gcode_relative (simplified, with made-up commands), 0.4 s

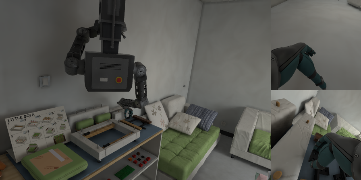R 498 -336 65, -1 0 -100, 38 -92 0, 41, tips 15 18 124, 24 74 125, 6 74 126, -10 42 56. L 530 -138 911, 67 51 -54, -71 65 -27, 96, tips 15 12 123, 21 -106 124, 4 -106 125, -13 -107 122. Base. Camera -1275 223 864, 91 -32 -25, -31 -95 9

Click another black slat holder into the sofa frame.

T1 G91 G1 X-72.8 Y33.3 Z38.3 A0.1 B0.2 C1.6 S25.6
T1 M100 (thumb) 1.9 11.8 -5.0
T1 M100 (index) -0.1 -5.3 -2.1
T1 M100 (middle) 0.4 -5.2 -2.3
